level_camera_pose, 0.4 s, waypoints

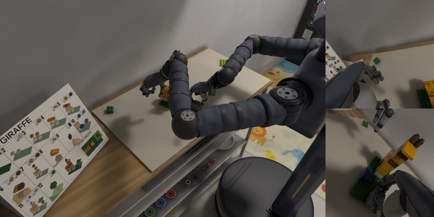R 167 839 899, -1 100 0, -87 -1 50, 26, tips 14 27 124, 23 68 125, 6 68 124, -10 42 56, -22 42 51. L -38 758 874, -1 100 0, 99 0 -17, 44, tips 15 -17 124, 24 -76 126, 6 -76 125, -10 -41 66, -21 -39 59. Camera 889, 0 70 72, 100 0 0
R542710475499600500413499550026t500500500i500500500m500500500r500500500l500500500 L490690469499600500599500483044t500500500i500500500m500500500r500500500l500500500

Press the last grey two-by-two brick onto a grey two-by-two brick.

R542709475500600500413500550028t500499500i500501500m500501500l501499501 L490690469500600500599500483044m500501500
